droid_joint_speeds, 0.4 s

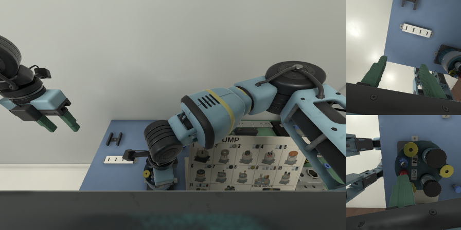R joints 102 7 -103 121 86 -72 12, 238 42 181, -2 10 -100, 98 22 0, 0. L joints 119 72 -95 126 -76 99 -125, 327 330 329, 0 0 -100, 2 -100 0, 60. Torso joints 516. Base. Head 0 46. Camera 93 0 622, 70 0 -72, 0 -100 0

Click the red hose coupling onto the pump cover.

[-0.04, -0.01, -0.05, -0.02, -0.06, 0.02, 0.00, 1.00, 0.00, 0.00, 0.00, 0.00, 0.00, 0.00, 0.00, 0.45, -0.001, 0.000, 0.000, 0.000, 0.00, 0.00]
